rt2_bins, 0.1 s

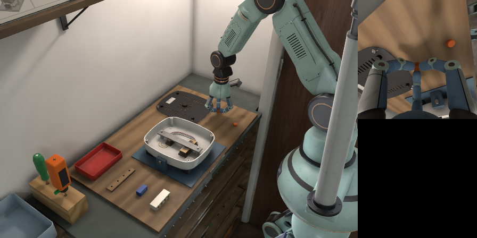R 425 -129 52, 1 0 -100, -50 86 -1, 11, tips 0 -14 132, 11 6 132, -12 6 132. Base. Camera -89 901 892, 45 -65 -61, -82 -57 0

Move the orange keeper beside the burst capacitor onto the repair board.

0 128 128 121 128 128 128 255 128 128 128 128 128 128 128 128 128 128 128 128
